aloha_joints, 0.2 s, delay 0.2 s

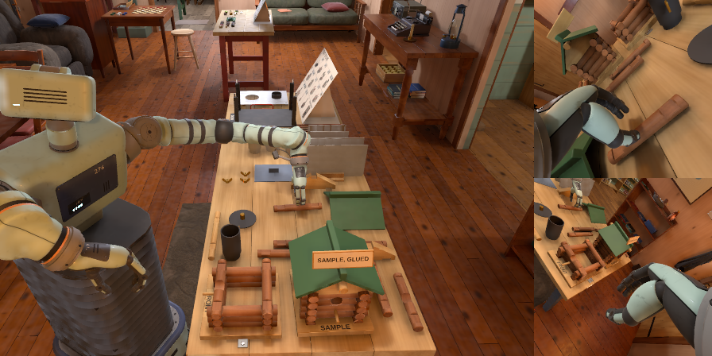R joints 109 87 -65 102 137 -83 24, 529 -231 331, 0 0 -100, 71 71 0, 32, tips 13 17 104, 17 62 105, 3 62 105. L joints 39 70 -11 73 126 -89 -31, 558 451 57, 2 0 -100, -60 80 -1, 32, tips 13 -17 104, 18 -62 105, 3 -62 105. Torso joints 151. Base. Camera 941 -458 836, -40 71 -58, 88 48 0
[0.679, 1.221, -0.183, 1.272, 2.197, -1.549, -0.537, 0.40, 0.013, -0.017, 0.104, 0.018, -0.062, 0.105, 0.003, -0.062, 0.105, 1.907, 1.524, -1.139, 1.785, 2.386, -1.453, 0.411, 0.40, 0.013, 0.017, 0.104, 0.017, 0.062, 0.105, 0.003, 0.062, 0.105, 0.151, 0.000, 0.000, 0.000]

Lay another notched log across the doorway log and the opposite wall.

[0.692, 1.205, -0.190, 1.215, 2.218, -1.592, -0.593, 0.40, 0.013, -0.017, 0.104, 0.018, -0.062, 0.105, 0.003, -0.062, 0.105, 1.908, 1.524, -1.139, 1.785, 2.386, -1.454, 0.411, 0.40, 0.012, 0.017, 0.104, 0.017, 0.061, 0.105, 0.003, 0.062, 0.105, 0.151, 0.000, 0.000, 0.000]
